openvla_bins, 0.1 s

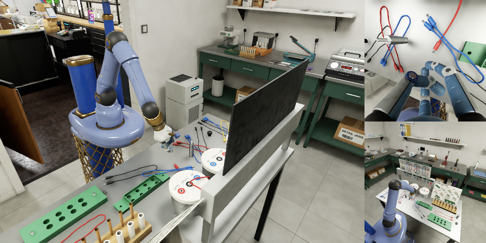R -58 132 1123, 31 72 62, -84 51 -18, 14, tips 0 28 102, 7 4 147, -8 4 147. Base. Camera 794, 2 -86 -51

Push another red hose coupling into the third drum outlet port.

135 131 118 128 141 136 24 128 128 128 128 128 128 128 128 128 128 128 128
